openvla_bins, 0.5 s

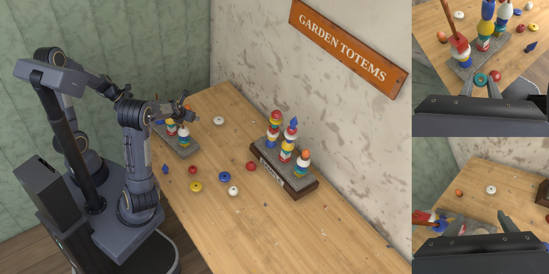R -76 -98 1703, 30 5 95, 89 35 -30, 79. L -325 -108 1803, 63 59 51, -19 75 -64, 29. Base. Camera 1428, 0 -65 -76

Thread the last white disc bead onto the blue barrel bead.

188 103 180 128 134 136 185 156 62 79 127 118 108 1 128 128 128
